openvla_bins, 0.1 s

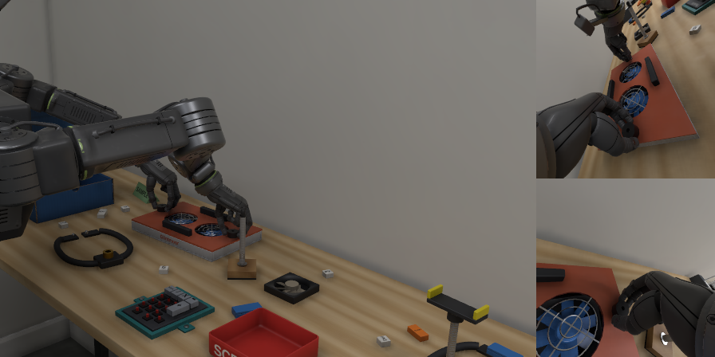R -80 120 1503, -3 95 31, 100 2 3, 21, tips 14 22 104, 20 57 105, 4 55 105, -8 36 47, -18 35 43. L -263 68 1646, -3 95 31, -96 -11 25, 21, tips 12 -22 105, 20 -55 106, 5 -55 105, -9 -36 47, -18 -35 43. Base. Camera 629, 3 -95 -31

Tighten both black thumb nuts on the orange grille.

128 128 128 129 99 118 75 128 126 128 128 130 128 128 129 128 128 128 128 128 128 128 128 128 127 128 101 120 74 128 130 128 128 126 128 128 126 128 128 128 128 128 128 128 128 128 128
